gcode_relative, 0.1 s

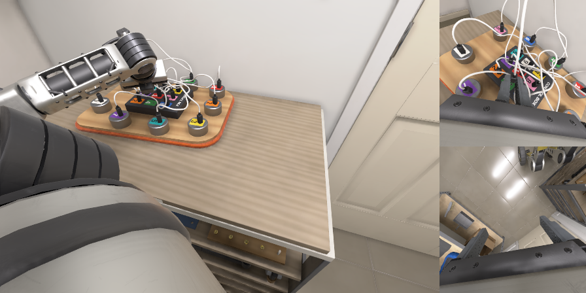R 343 -381 292, 0 0 -100, 0 100 0, 110. L 303 630 140, 27 69 -67, 93 -37 0, 12. Base. Head 49 43. Camera 94 62 424, 48 55 -69, 75 -66 0

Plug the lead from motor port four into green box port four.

T2 G91 G1 X0.7 Y0.8 Z-9.8 A0.0 B0.0 C0.0 S0.0
